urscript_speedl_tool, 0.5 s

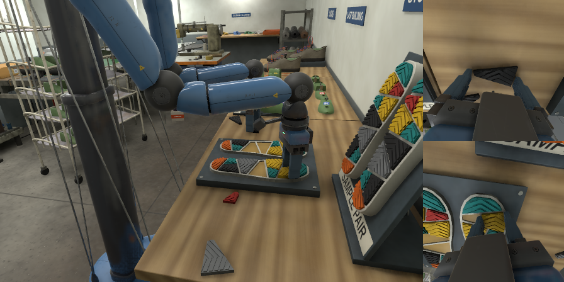R 197 394 665, 0 100 0, 6 0 -100, 46. L 152 421 1081, 0 100 0, -39 0 -92, 94. Base. Camera 432, -2 41 91, 100 5 0

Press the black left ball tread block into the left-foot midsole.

speedl(in_tool([0.000, 0.000, 0.005, 0.00, 0.00, 0.00]), a=5) # right
rq_move(162) # right
speedl(in_tool([-0.002, 0.001, 0.004, 0.00, 0.00, 0.00]), a=5) # left
rq_move(46) # left
set_base([0.000, 0.000, 0.000])
